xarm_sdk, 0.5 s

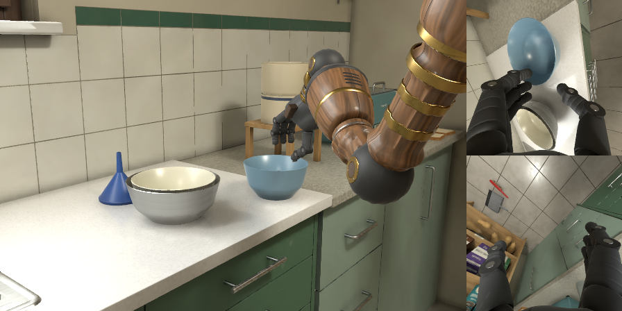R 699 -237 204, 0 0 -100, 0 100 0, 126, tips 0 -75 145, 23 74 147, 0 74 147, -23 74 147. L 676 338 156, 51 21 -84, -77 -32 -55, 41, tips 0 31 145, 23 -28 147, 0 -29 147, -23 -28 147. Camera -453 584 408, 97 -9 -23, -10 -100 0
right.set_servo_cartesian([699.1, -237.0, 204.4, -180.0, 0.0, 180.0])
right.set_gripper_position(850)
right.move_thumb(0.0, -75.3, 145.1)
right.move_index(23.0, 73.6, 146.7)
right.move_middle(0.0, 73.6, 146.7)
right.move_ring(-23.0, 73.6, 146.7)
left.set_servo_cartesian([675.6, 337.5, 156.3, -146.7, 0.0, -67.7])
left.set_gripper_position(280)
left.move_thumb(0.0, 30.6, 145.0)
left.move_index(23.0, -28.2, 146.8)
left.move_middle(0.0, -28.6, 146.6)
left.move_ring(-23.0, -28.3, 146.7)

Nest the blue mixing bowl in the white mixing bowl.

right.set_servo_cartesian([699.0, -236.6, 204.5, -180.0, 0.0, 180.0])
left.set_servo_cartesian([684.5, 315.5, 155.1, -144.8, -0.2, -69.9])
left.set_gripper_position(281)
left.move_thumb(0.0, 30.9, 144.9)
left.move_index(23.0, -29.1, 146.8)
left.move_middle(0.0, -28.0, 146.7)
left.move_ring(-23.0, -28.6, 146.9)
